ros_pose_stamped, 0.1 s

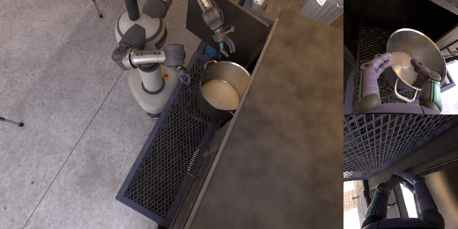R 303 -63 152, 70 -34 -63, 58 78 22, 0, tips 0 5 92, 8 -4 94, -8 -3 94. L 437 39 405, 78 -38 -49, -27 -92 28, 31, tips 0 22 96, 8 -21 97, -8 -21 97. Camera 439 -521 1158, -13 24 -96, 89 45 -1
right_pose: {position: {x: 0.3027, y: -0.0627, z: 0.1524}, orientation: {x: 0.329, y: 0.839, z: -0.036, w: 0.431}}
right_gripper: {position: 0.0000}
right_thumb: {thumb_x: 0.0000, thumb_y: 0.0045, thumb_z: 0.0921}
right_index: {index_x: 0.0076, index_y: -0.0035, index_z: 0.0941}
right_middle: {middle_x: -0.0076, middle_y: -0.0034, middle_z: 0.0944}
left_pose: {position: {x: 0.4366, y: 0.0385, z: 0.4051}, orientation: {x: 0.862, y: -0.051, z: 0.466, w: 0.192}}
left_gripper: {position: 0.0315}
left_thumb: {thumb_x: 0.0000, thumb_y: 0.0218, thumb_z: 0.0961}
left_index: {index_x: 0.0076, index_y: -0.0208, index_z: 0.0969}
left_middle: {middle_x: -0.0076, middle_y: -0.0212, middle_z: 0.0968}

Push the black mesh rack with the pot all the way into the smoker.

right_pose: {position: {x: 0.3425, y: -0.0626, z: 0.1514}, orientation: {x: 0.280, y: 0.850, z: -0.021, w: 0.447}}
right_thumb: {thumb_x: 0.0000, thumb_y: -0.0027, thumb_z: 0.0965}
right_index: {index_x: 0.0076, index_y: 0.0015, index_z: 0.0963}
right_middle: {middle_x: -0.0076, middle_y: 0.0014, middle_z: 0.0965}
left_pose: {position: {x: 0.4375, y: 0.0386, z: 0.4049}, orientation: {x: 0.862, y: -0.050, z: 0.465, w: 0.192}}
left_thumb: {thumb_x: 0.0000, thumb_y: 0.0221, thumb_z: 0.0961}
left_index: {index_x: 0.0076, index_y: -0.0210, index_z: 0.0969}
left_middle: {middle_x: -0.0076, middle_y: -0.0209, middle_z: 0.0969}
